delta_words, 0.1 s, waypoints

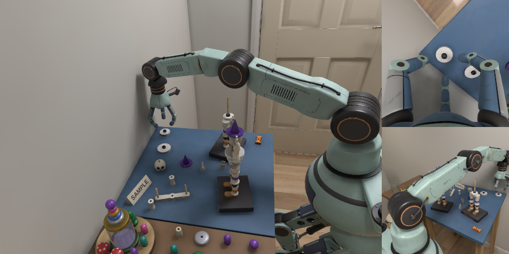R -179 682 995, 0 100 -1, 9 -1 -100, 59, tips 0 -38 147, 32 19 146, -33 19 146. Base. Camera 1549, -5 59 81, 100 8 0

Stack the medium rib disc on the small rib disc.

R left 5 down 6 tipaway 0 close 1t500500500i500500500m500500500 B500500500
